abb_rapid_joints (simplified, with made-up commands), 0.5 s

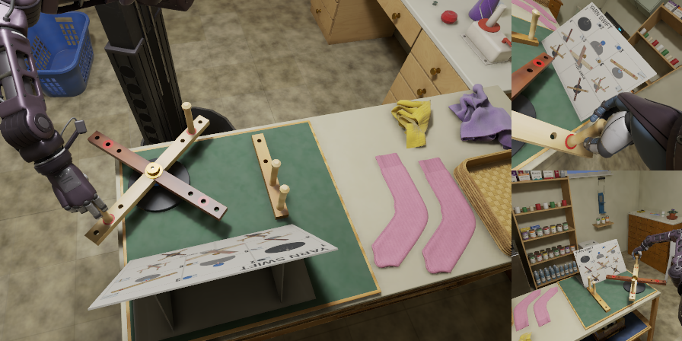R joints 61 129 -99 77 140 -32 -37, 100 -696 1013, 0 0 -100, 78 -63 0, 25, tips 12 20 104, 20 58 105, 4 59 105, -9 36 48, -19 35 43. Torso joints 700. Base. Camera 471 -931 1678, -6 51 -86, 98 19 4
MoveAbsJ [61.2,128.9,-98.6,76.7,139.9,-32.2,-36.5], v10, fine, tool0;
g_MoveTo 25.3;
Set_thumb [11.8,20.4,104.2];
Set_index [19.8,57.6,105.3];
Set_middle [4.5,59.1,104.8];
Set_ring [-8.8,36.2,47.6];
Set_little [-18.5,34.9,43.1];
Set_torso [700.1];
Set_base [0.0,0.0,0.0];

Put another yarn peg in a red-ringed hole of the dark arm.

MoveAbsJ [56.0,130.8,-90.2,78.1,138.9,-36.7,-33.5], v100, fine, tool0;
g_MoveTo 36.6;
Set_thumb [12.2,15.0,104.1];
Set_index [19.7,63.6,105.2];
Set_middle [5.5,63.5,105.0];
Set_ring [-8.8,34.0,53.4];
Set_little [-17.6,33.4,48.9];
Set_base [-0.1,0.1,0.0];
